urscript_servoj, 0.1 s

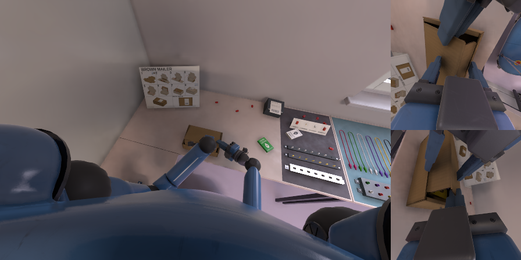R joints 6 -15 99 75 -59 -160, 459 -70 112, 58 77 -28, 41 3 91, 4. L joints -39 -1 110 -14 -88 -58, 438 -7 108, 42 -3 -91, -90 8 -43, 68. Torso joints 692. Base. Camera 95 12 852, 50 8 -86, 17 -99 0
servoj([0.1041, -0.2636, 1.7218, 1.3074, -1.0222, -2.7860]) # right
rq_move(244) # right
servoj([-0.6856, -0.0235, 1.9209, -0.2453, -1.5311, -1.0063]) # left
rq_move(71) # left
set_torso([0.692])
set_base([0.000, 0.000, 0.0000])

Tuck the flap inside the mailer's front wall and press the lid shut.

servoj([0.1057, -0.2612, 1.7180, 1.2931, -1.0319, -2.7575]) # right
rq_move(254) # right
servoj([-0.6761, -0.0105, 1.9234, -0.2105, -1.5863, -1.0171]) # left
set_base([0.000, 0.000, 0.0003])
